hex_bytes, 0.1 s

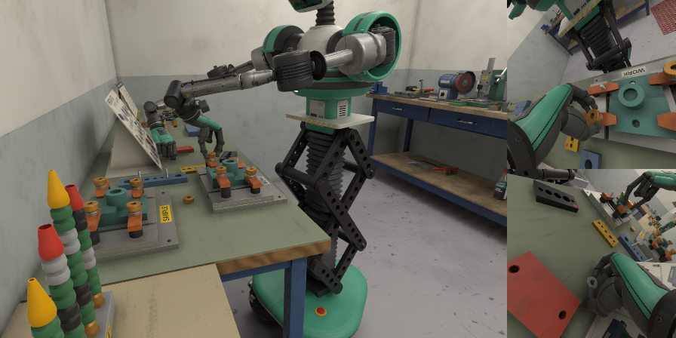R -347 385 1209, 0 100 -1, 64 -1 -77, 11, tips 16 29 106, 18 64 107, 6 45 62, -10 43 56, -22 42 51. L -138 283 953, 0 100 1, -67 1 -74, 23, tips 15 -25 124, 24 -63 125, 6 -63 125, -10 -43 56, -22 -41 51. Base. Camera 381, 0 33 94, 100 1 0

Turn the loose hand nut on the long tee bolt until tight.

800800800800800800FFF8008008008008008008008008008008008008008008008008008008007FE81FC0D80281F8018027EC8008007ED7FF800800800800800800800800800
